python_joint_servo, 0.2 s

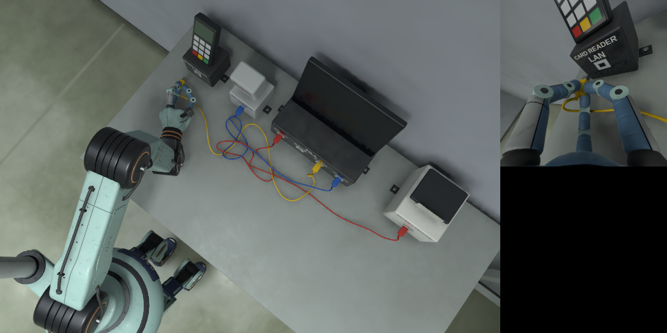R joints -15 56 117 -17 -77 159, 582 235 57, 84 52 -18, 5 -39 -92, 8, tips 0 -14 146, 7 4 143, -11 9 146. Torso joints 308. Base. Camera 375 -227 1199, 12 12 -99, 61 -79 -2
arm.servo_j([-0.256, 0.970, 2.034, -0.298, -1.343, 2.768])
arm.gripper.move(0.008)
arm.move_thumb(0.000, -0.014, 0.146)
arm.move_index(0.007, 0.004, 0.143)
arm.move_middle(-0.011, 0.009, 0.146)
torso.move(0.308)
base.move(0.000, 0.000, 0.000)

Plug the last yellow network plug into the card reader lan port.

arm.servo_j([-0.211, 0.998, 2.000, -0.344, -1.341, 2.776])
arm.gripper.move(0.000)
arm.move_thumb(0.000, -0.009, 0.144)
arm.move_index(0.006, 0.003, 0.143)
arm.move_middle(-0.006, 0.004, 0.143)
